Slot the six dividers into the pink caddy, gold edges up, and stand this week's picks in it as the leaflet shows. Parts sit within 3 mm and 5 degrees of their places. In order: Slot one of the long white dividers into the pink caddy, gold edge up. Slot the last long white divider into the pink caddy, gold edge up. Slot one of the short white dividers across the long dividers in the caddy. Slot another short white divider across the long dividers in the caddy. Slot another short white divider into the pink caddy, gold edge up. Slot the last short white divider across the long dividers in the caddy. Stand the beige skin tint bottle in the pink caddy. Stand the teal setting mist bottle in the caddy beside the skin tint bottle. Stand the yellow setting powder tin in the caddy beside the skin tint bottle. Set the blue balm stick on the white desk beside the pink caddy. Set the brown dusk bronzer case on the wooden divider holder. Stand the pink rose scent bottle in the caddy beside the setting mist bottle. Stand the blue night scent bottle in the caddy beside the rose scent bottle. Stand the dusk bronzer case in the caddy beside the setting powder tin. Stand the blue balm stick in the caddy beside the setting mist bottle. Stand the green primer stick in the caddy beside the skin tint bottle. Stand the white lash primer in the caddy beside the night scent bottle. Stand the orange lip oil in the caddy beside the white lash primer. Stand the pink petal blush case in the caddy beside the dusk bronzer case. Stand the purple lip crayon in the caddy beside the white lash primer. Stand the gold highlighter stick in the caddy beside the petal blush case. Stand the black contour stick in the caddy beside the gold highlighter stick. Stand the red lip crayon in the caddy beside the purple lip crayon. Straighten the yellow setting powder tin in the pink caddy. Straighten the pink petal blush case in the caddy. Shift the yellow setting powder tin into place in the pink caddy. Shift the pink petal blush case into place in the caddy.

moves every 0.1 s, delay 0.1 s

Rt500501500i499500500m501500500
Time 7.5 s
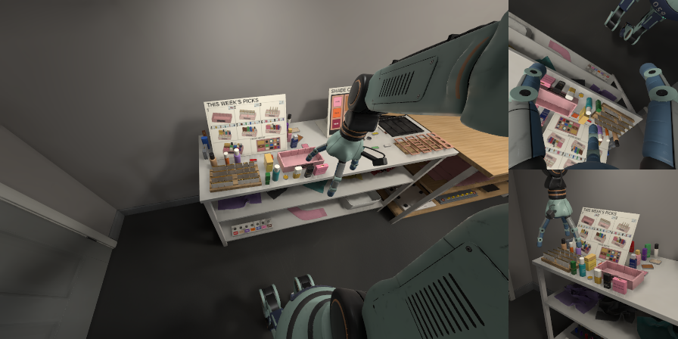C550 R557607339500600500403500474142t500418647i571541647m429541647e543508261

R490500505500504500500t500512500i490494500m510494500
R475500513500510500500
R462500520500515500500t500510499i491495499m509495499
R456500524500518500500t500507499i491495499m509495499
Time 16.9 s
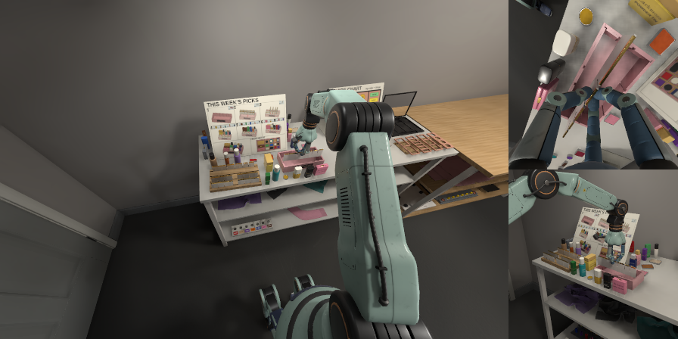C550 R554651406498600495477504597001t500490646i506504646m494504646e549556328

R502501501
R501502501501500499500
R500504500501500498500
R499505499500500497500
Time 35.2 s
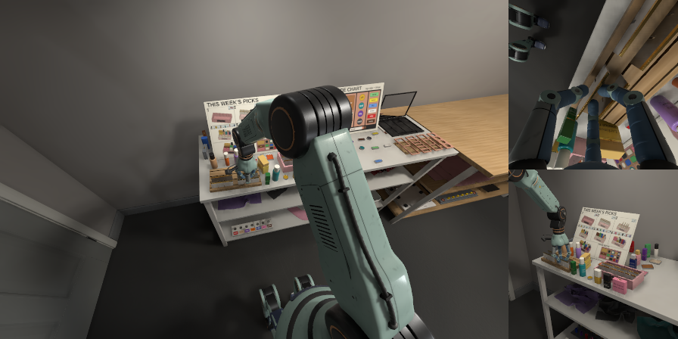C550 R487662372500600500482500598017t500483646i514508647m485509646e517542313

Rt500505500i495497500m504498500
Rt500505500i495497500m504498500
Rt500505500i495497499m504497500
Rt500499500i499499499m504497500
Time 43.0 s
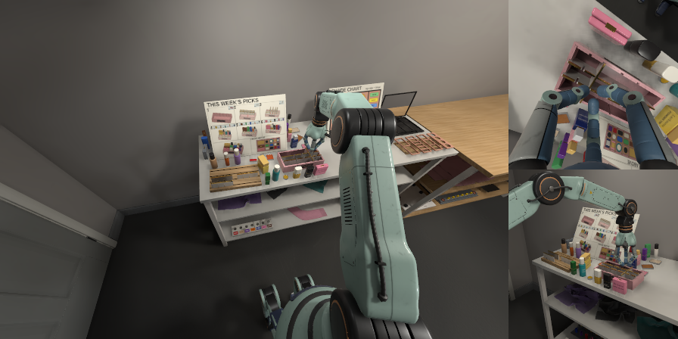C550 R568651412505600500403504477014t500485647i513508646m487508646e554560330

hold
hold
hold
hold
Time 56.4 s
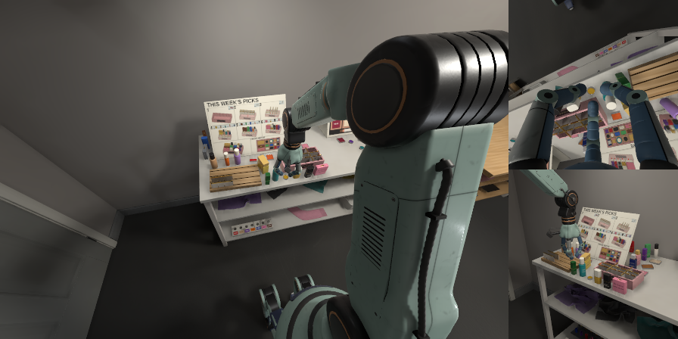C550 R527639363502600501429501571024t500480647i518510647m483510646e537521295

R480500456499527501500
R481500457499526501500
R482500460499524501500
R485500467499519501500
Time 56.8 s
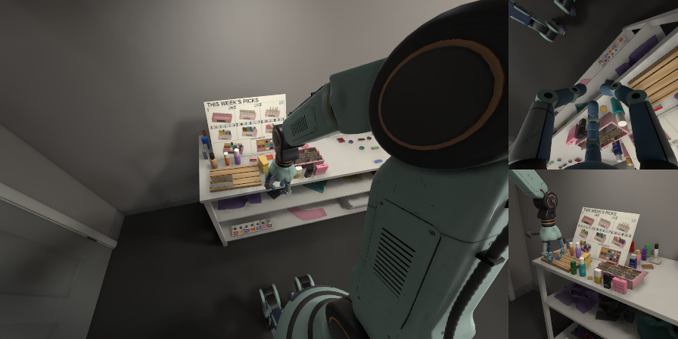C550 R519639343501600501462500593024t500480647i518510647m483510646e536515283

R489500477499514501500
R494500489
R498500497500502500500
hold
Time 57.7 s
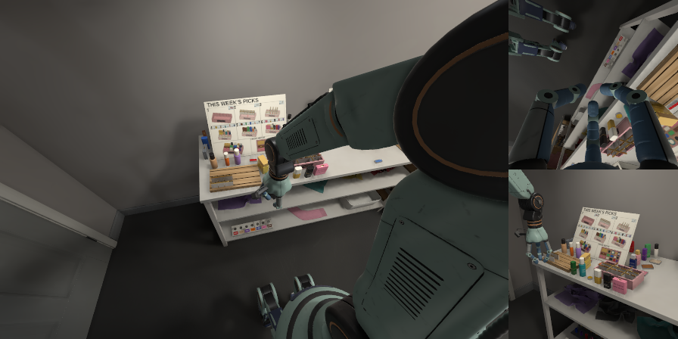C550 R513639333500600500483500599024t500480647i518510647m483510646e536513277

B521520499
B527525499
B531529499
B534532499
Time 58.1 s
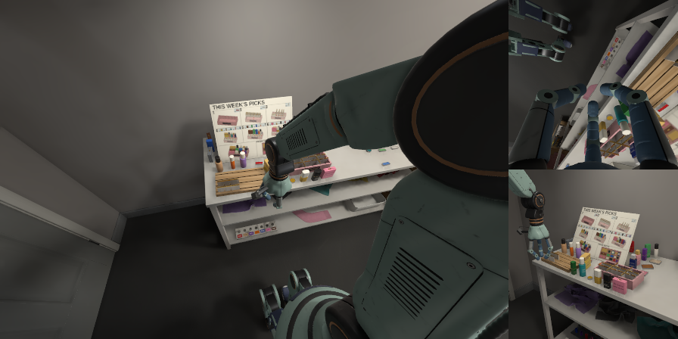C550 R514639333500600500483500599024t500480647i518510647m483510646e536513277

B537535499
B538536499
B538535499
B537535499
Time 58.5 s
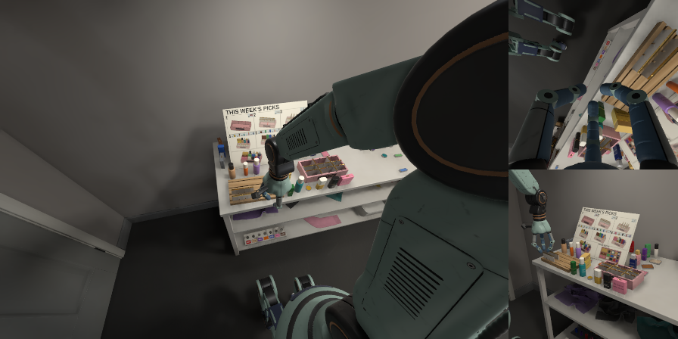C550 R514639333500600500483500599024t500480647i518510647m483510646e537513277

B535533499
B532530499
B528526499
B523522499
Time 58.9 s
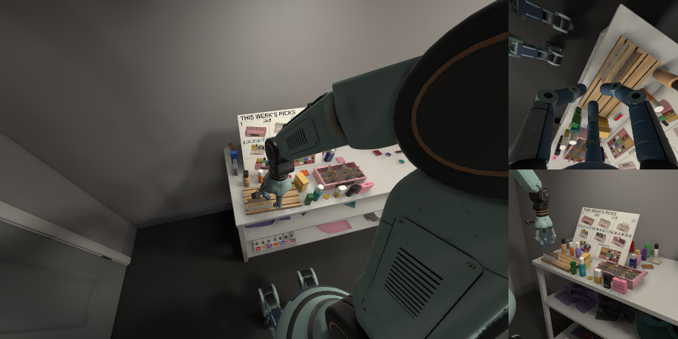C550 R514639333500600500483500599024t500480647i518510647m483510646e537513277

B518517499
B512511500
B506505500
hold
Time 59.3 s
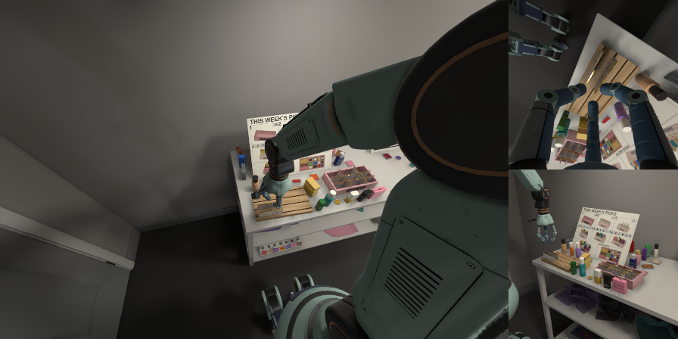C550 R514639333500600500483500599024t500480647i518510647m483510646e537513277

hold
hold
hold
R495514497
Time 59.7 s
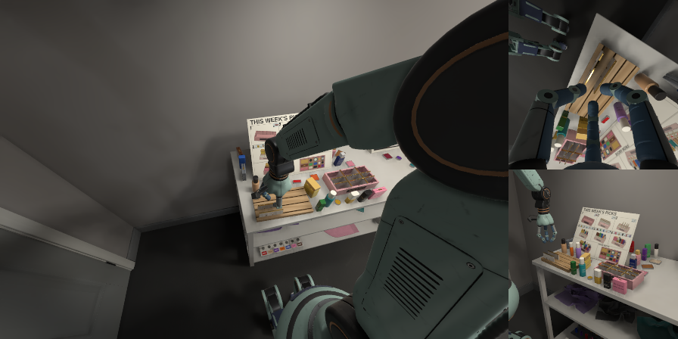C550 R514639333500600500483500599024t500480647i518510647m483510646e536513277

R492527494
R494529495
R498523498500499500500
R499515499
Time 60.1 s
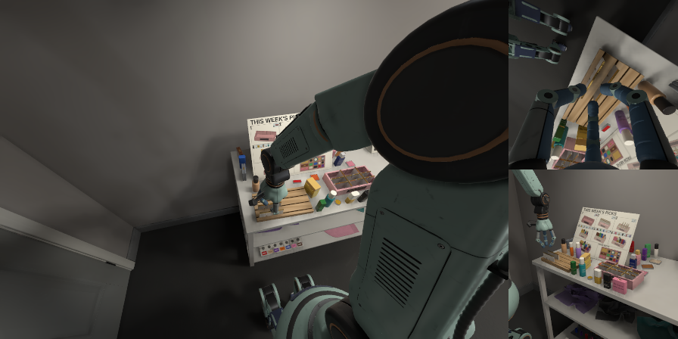C550 R512648331500600500483500599024t500480647i518510647m483510646e534515282

R500507500
R500502500
hold
hold
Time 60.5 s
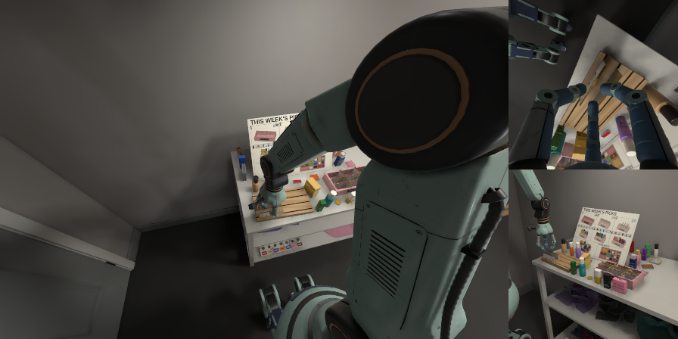C550 R511652331500600500482500598024t500480647i518510647m483510646e532517286

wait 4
R500511501
R500522502
R500522502
R500516501
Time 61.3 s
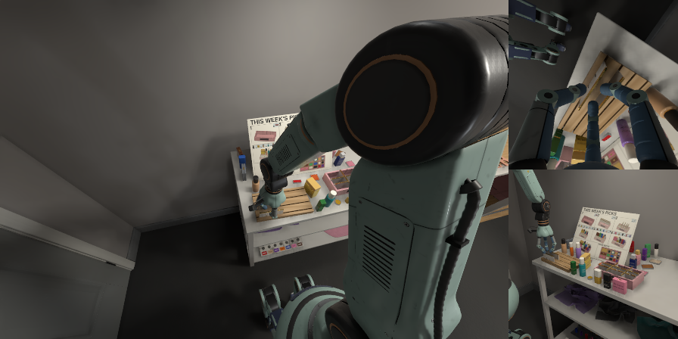C550 R511657331500600500482500598024t500480647i518510647m483510646e530519290

R500508500
hold
R500500500
hold
Rt500505500i495497499m504498500
hold
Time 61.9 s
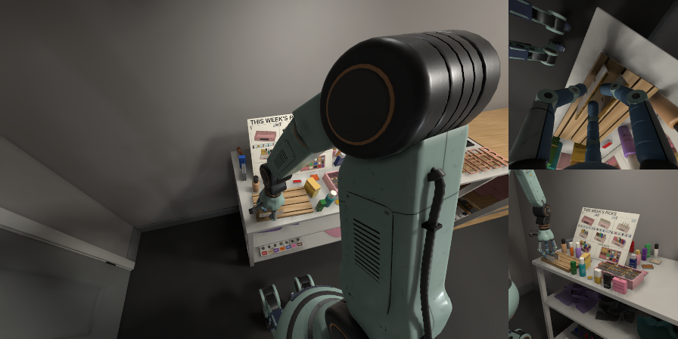C550 R511661331500600500482500598024t500480647i518510647m483510646e529522293

Rt500505500i495497500m504498500
Rt500505500i496498500m504498500
Rt500505500i496498500m504498500
Rt500505500i495497500m504498500
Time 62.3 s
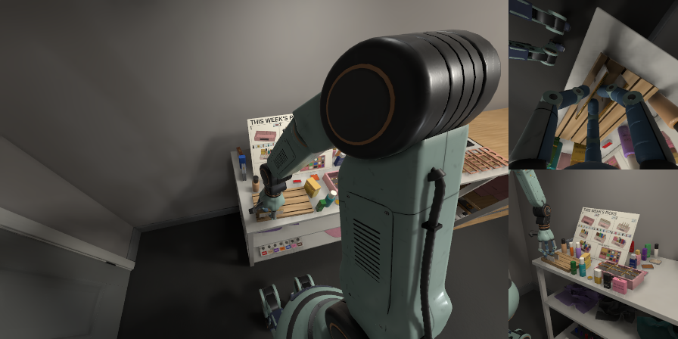C550 R511661331500600500482500598013t500486647i513507647m487507647e529521293

Rt500505500i496497500m504497500
Rt500501500i499500500m505497500
Rt500500499
Rm506496499
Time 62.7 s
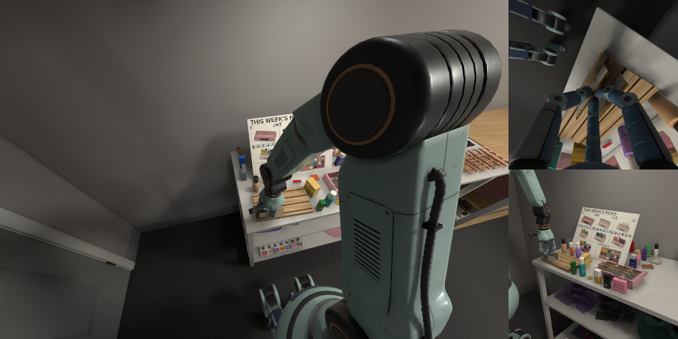C550 R511661331500600500482500598006t500489648i509506647m491506647e529521293

Rt500506498i495497498m504497497
Rt500509496i491494495m507495495
Rt500512495i488492493m510493493
Ri490493494m510492493
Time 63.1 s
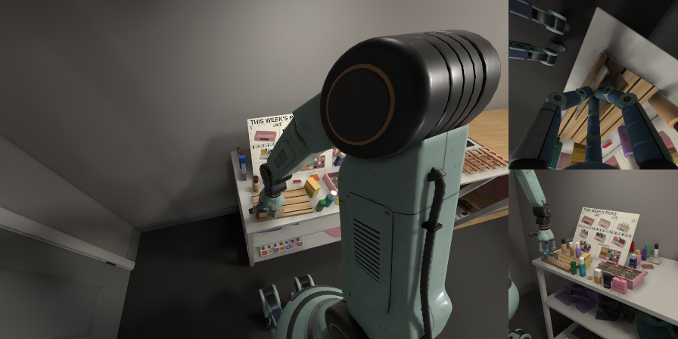C550 R511661331500600500482500598002t500490647i507505646m493505647e529521293

R500497500
R501483500500498500500
R503468501500495500500
R509458503500490500500
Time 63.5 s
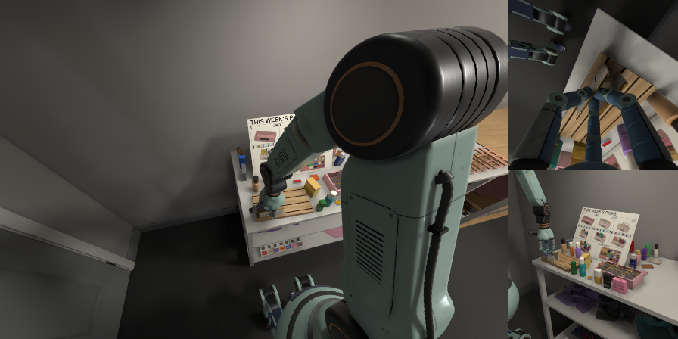C550 R512658331500600500481500598001t500491647i506505646m494505647e530520290

R518456507499485500500
R529463511499483500500
R538473516500483500500
R544485518500483500500
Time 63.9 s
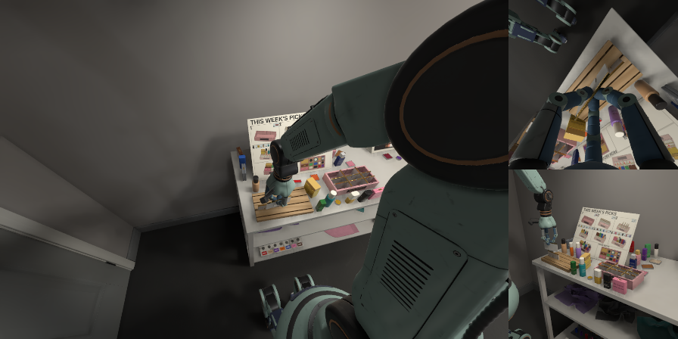C550 R517642334500600500465500594001t500491647i506505646m494505647e538513278

R547493520500483500500
R548499520500483499500m509491494
R548500520500483499500
R549501520500483499500i492492495
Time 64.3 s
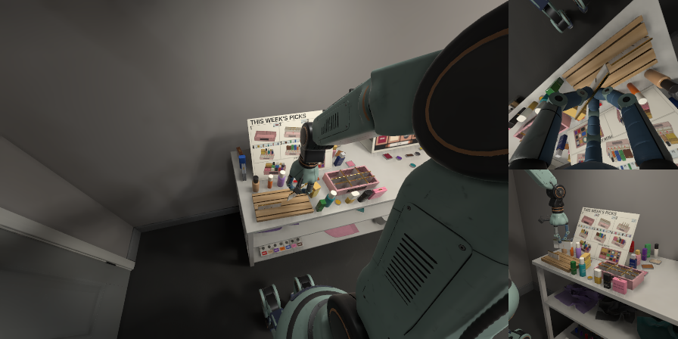C550 R539636343499600500440499580001t500491647i506505646m494505647e542513279

R549501520500483499500
R549501521500483499500
R548501520500483499500
R548501520501483499500
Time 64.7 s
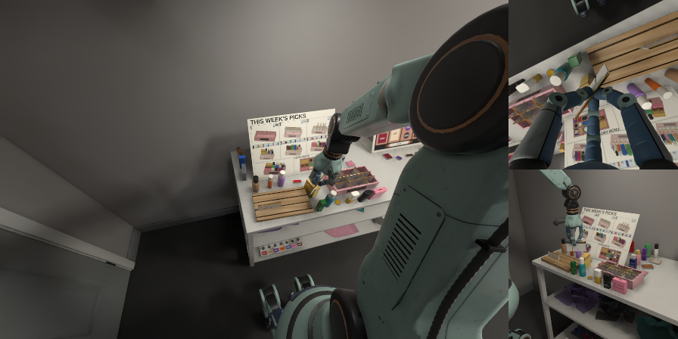C550 R558636350499600499423500564001t500490647i506505646m494504647e548516287

R548500520501483499500
R549500520500483499500
R549501520500483500500
R548501520500483500500
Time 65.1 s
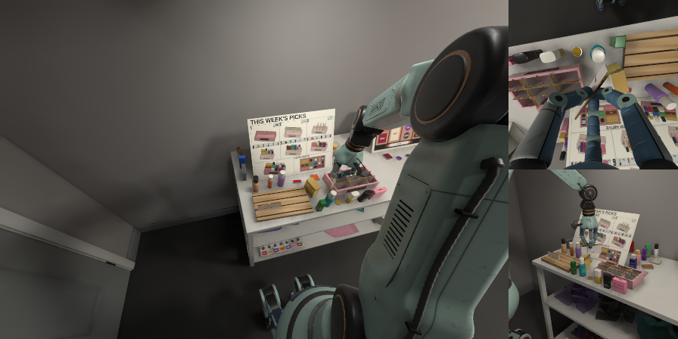C550 R582636360500600499408500540001t500490647i506505646m494504647e556521295

R548500520501483499500i492492494m508491493
R547500520501484499500
R548500520500483499500
R548502520500483499500
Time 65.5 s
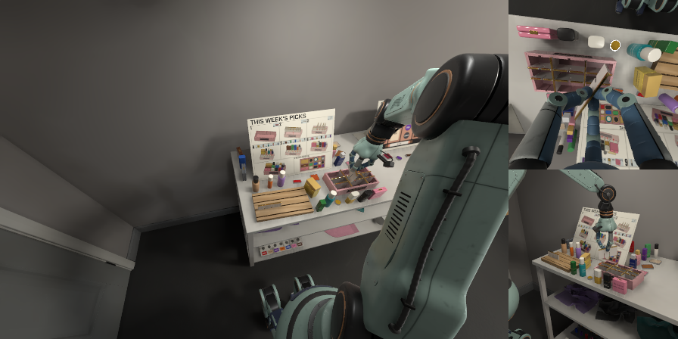C550 R603636369499600500401499516001t500490647i506505646m494504646e566529303

R547505520501483500500
R545513518501484500500
R539520516501485499500
R524522511501488499500
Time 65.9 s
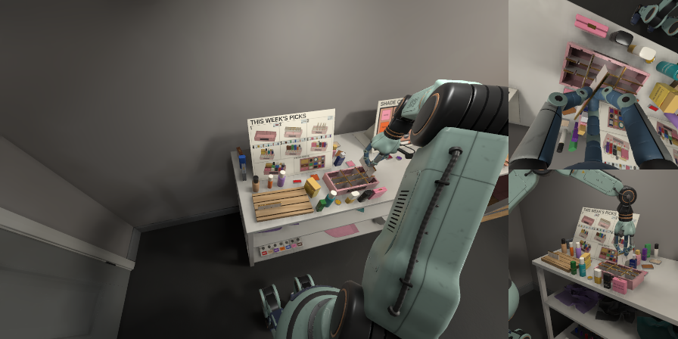C550 R623639377499600499400499490001t500490647i506505646m493504646e579541311

R511520505500492500500
R503513501500495500500t499511494i493492495m507492494
R501506500
R500501501501500499500
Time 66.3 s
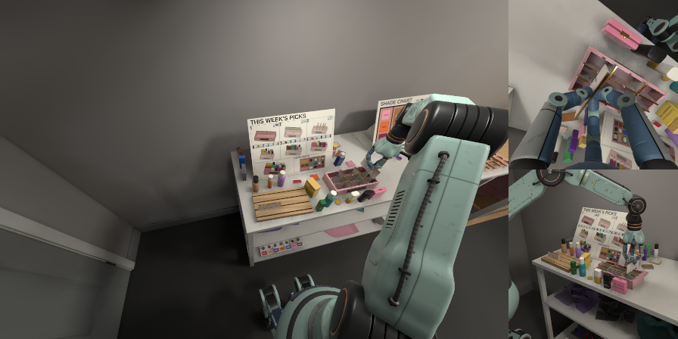C550 R630647380499600499403499476001t500490647i506505646m493504646e584550315

hold
hold
hold
hold
hold
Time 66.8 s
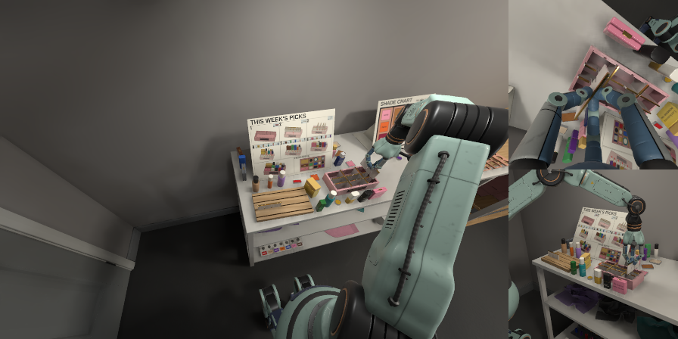C550 R630648380500600500403500476001t500490647i506505646m493504646e584549315

hold
R500503498498499498500
R500506497496498496500
R500506497496498495500
R500505497496498496500t499511494i494492495m507491495
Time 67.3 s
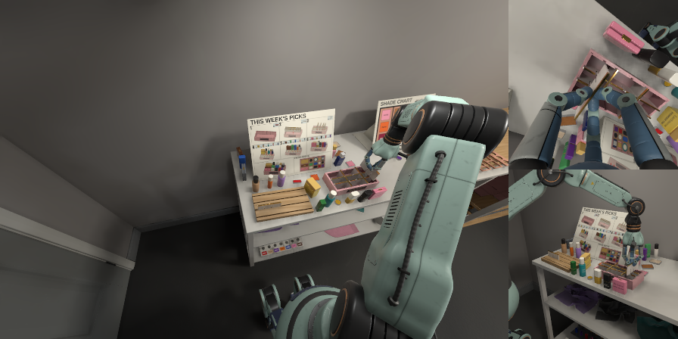C550 R630649379504600496403503474001t500490647i506505646m493504646e583550316

R500505498
R500506500499500499500
hold
R499502502
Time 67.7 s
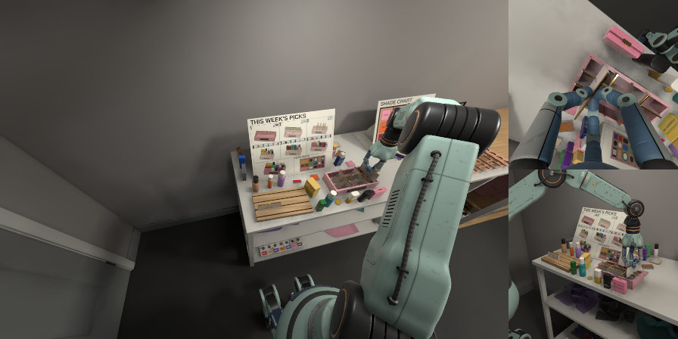C550 R630652379507600493404505473001t500490647i506504646m493504646e582551317

R499502503
hold
R500502500502500500500
R500503499504500501500
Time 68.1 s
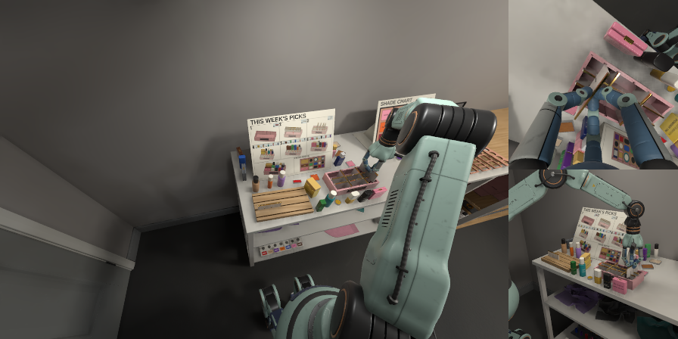C550 R630652380507600494404505473001t500490647i506504646m493504646e582552318

R500504498505500501500
R501506498504500501500t499512494i495492496
R501511498503500501500
R501515498
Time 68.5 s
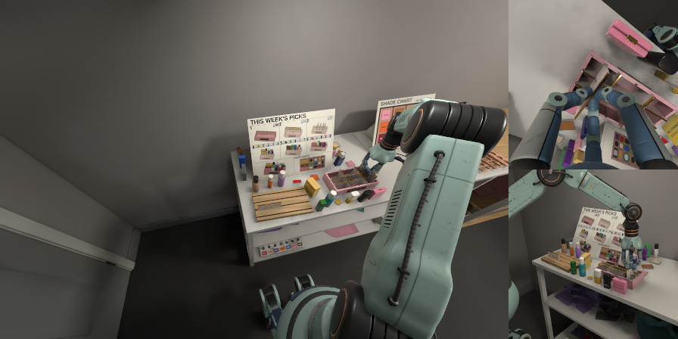C550 R630655379505600500404505474001t500490647i506504646m493504646e583550316

R500511499
R500504500
hold
hold
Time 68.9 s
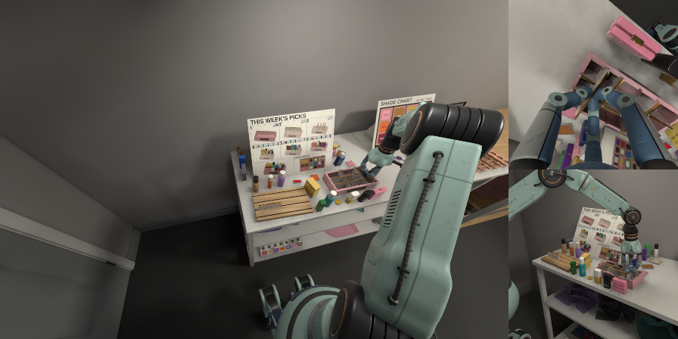C550 R630658379505600500404505474001t500490647i506504646m493504646e583551317

hold
Rt499509495i496494496m505494496
Rt500503499i499498499m502498499
Rt500499500i501500500m499501500
Rt500497500i503501500m497501500
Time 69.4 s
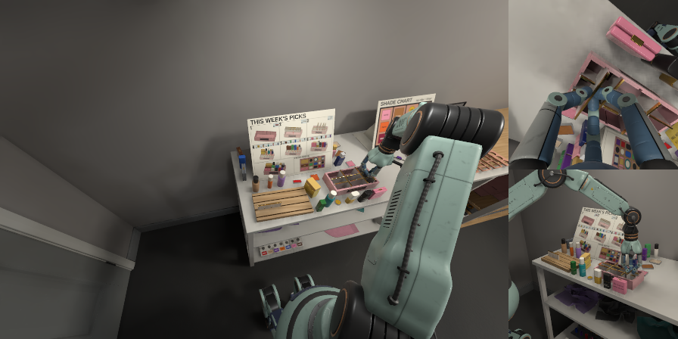C550 R630658379505600500404505474002t500490647i507505646m493504647e583551317

Rt500495500i504502500m495502500
Rt500495499i506503500m494503500
Rt500498499i505502500m496502500
Rm497502500
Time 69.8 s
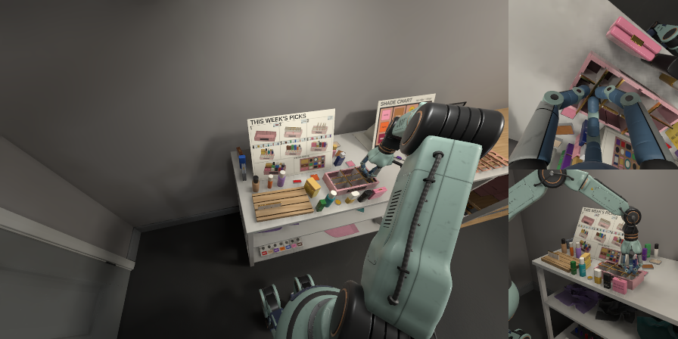C550 R630658379505600500404505474009t500486647i509506646m490506646e583551317

R500499500i503501501m497501501
R500492500m497501501
R500484500
R500482500m500500501
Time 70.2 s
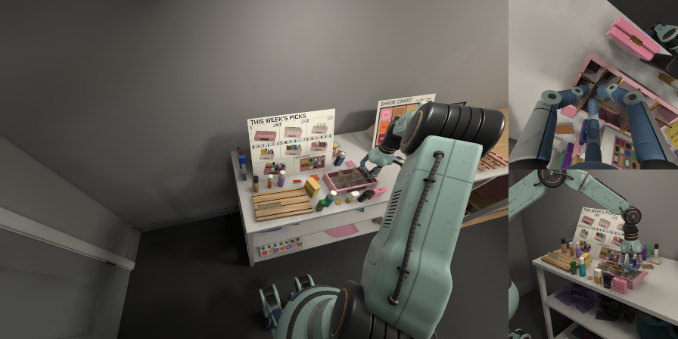C550 R630657378505600500404505474015t500484646i513508646m487508647e583550316

R500486500i500499500m501500500
R500493500
R500497500
hold
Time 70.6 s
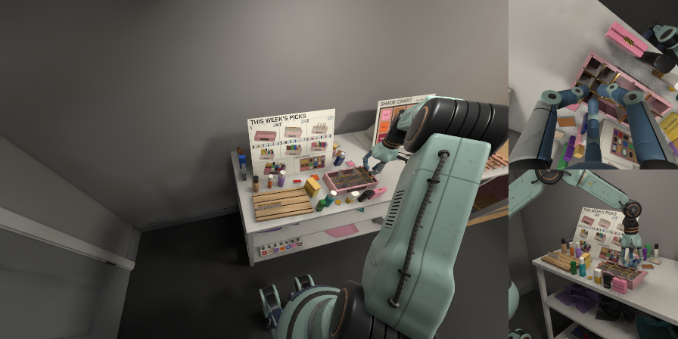C550 R630651379505600501404505474015t500484646i514508646m487508647e582548315

hold
R487492496500506500500t500495500i504503500m496502500
R473484491500513500500
R460485487501517500500
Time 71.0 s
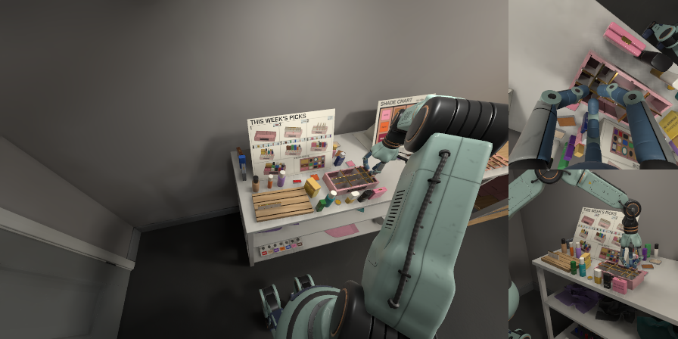C550 R628650378505600500403505477016t500483646i514508646m486508647e581546314

R452493485501519501500t500499500
R449498484500519501500
R449499484500519501500
R449499484500520501500
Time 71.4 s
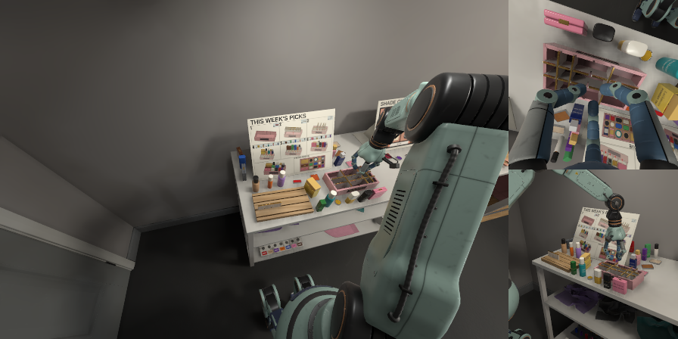C550 R609646372505600500400505504024t500480646i518510646m483510647e569534308

R449500483500520502500
R450501483500519502500
R449500484501520501500
R449500484501520501500
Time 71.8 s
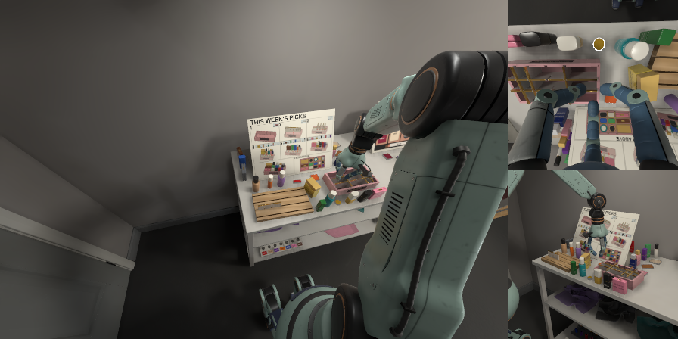C550 R586645364504600500406503533024t500480646i518510646m483510647e559526302

R449500483500520501500
R449500484500520501500
R450500484500519502500
R449500483500519502500
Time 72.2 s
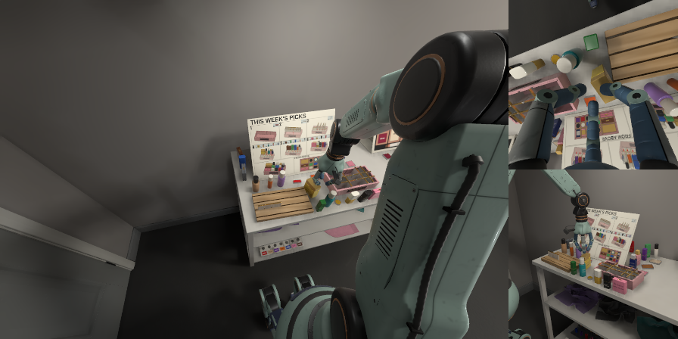C550 R567645358503600500418503557024t500480646i518510646m483510647e549521296

R450500484500520501500
R449500484500520501500
R448501484500520501500
R449501484500520502500
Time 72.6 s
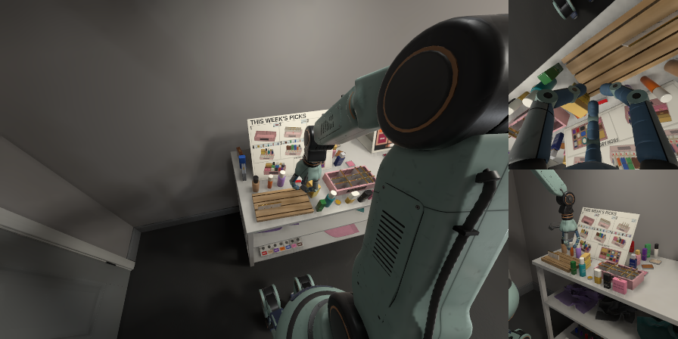C550 R545645351502600500438501578024t500480646i518510646m483510647e542518290

R449502484500520502500
R451505485500519501500
R455510486500518501500
R468514490500515502500
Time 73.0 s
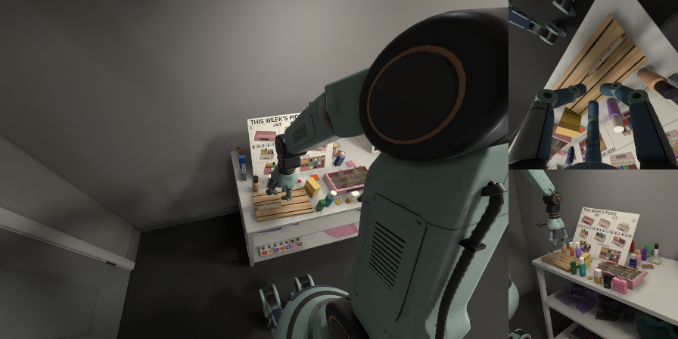C550 R520646343502600500466500594024t500480646i518510646m483510647e535517288

R482515495500510502500
R493511498499505501500
R497505500500502500500
R499501500500501500500
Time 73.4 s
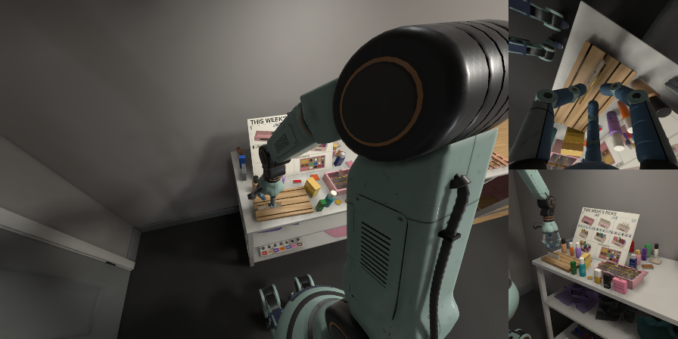C550 R510652339500600500482500598024t500480646i518510646m483510647e531520290

hold
hold
hold
hold
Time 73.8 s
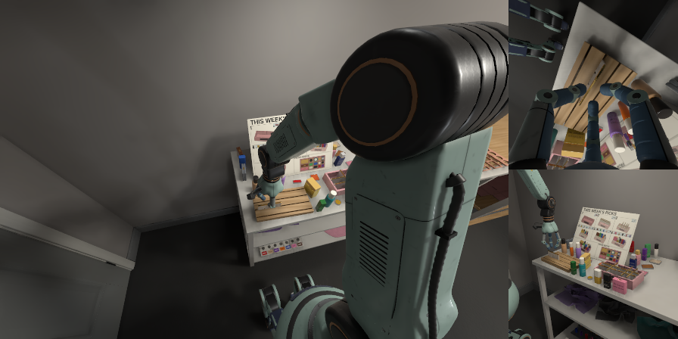C550 R510652339500600500483500598024t500480646i518510646m483510647e531520291

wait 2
R500512500
R500522500500499500500
R500523501
R500516501
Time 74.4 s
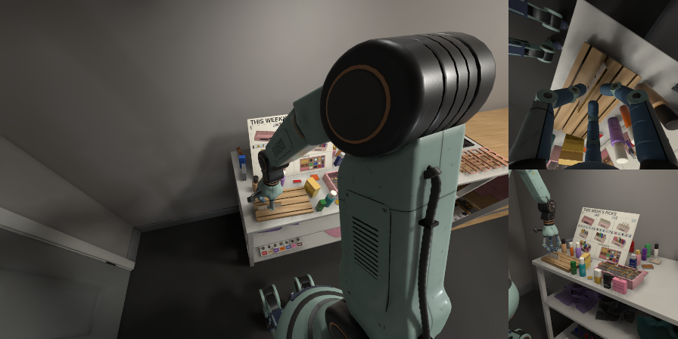C550 R510658339500600500482500598024t500480646i518510646m483510647e529522294

R500508500
hold
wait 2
Rt500505500i496498500m505497500
hold
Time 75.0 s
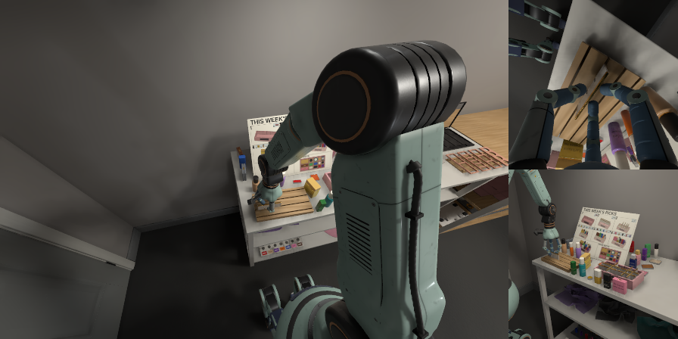C550 R510661340500600500482500598024t500480646i518510646m483510647e528524297

Rt500505500i496498500m505497500
Rt500505500i496497500m505497499
Rt500505500i496497500m505497500
Rt500505500i496497500m505497500
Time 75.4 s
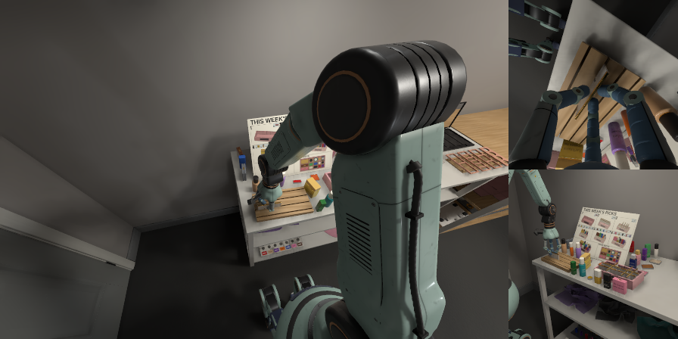C550 R510661340500600500482500598013t500486647i513508647m488507647e528524297

Rt500505500i495498500m505497500
Rt500499500i495498500m500500499
Rt500499499i495497499
Ri495496499
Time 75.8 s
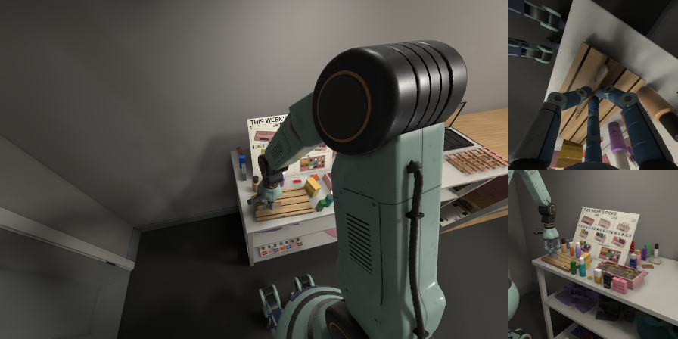C550 R510661340500600500482500598005t500489647i509506647m492505648e528524297

Rt500506498i496497497m505496498
Rt500510497i494496496m510494496
Rt500512495i491494493m513492493
Rt500510495i490493493
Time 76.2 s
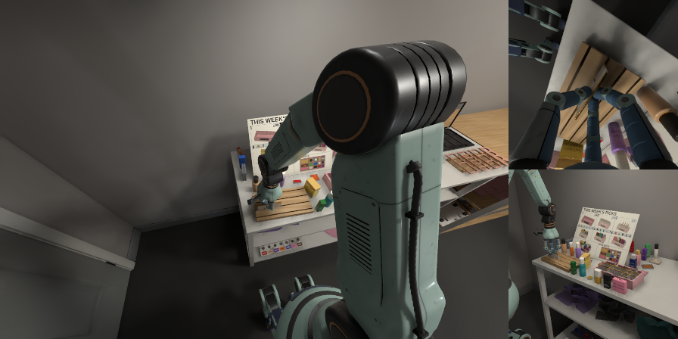C550 R510661340500600500482500598002t500489647i506504647m493505646e528524297

R501491500500498500500
R502475500500496500500
R506461501500491500500i491493494
R514454504500485500500
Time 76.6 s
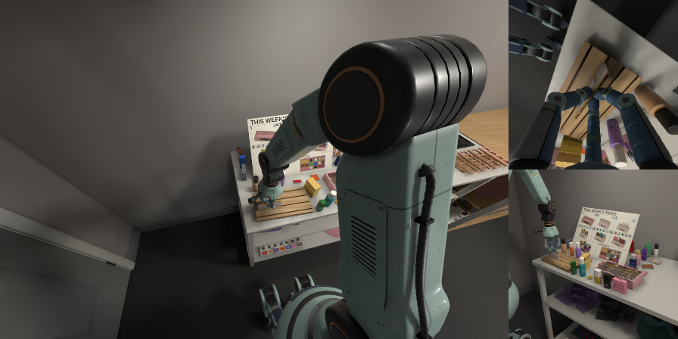C550 R510656339500600500479500598001t500490647i506504646m494505646e530522293

R525458509500481500500
R537469512500480500500
R545480515499480500500
R549490517499480500500
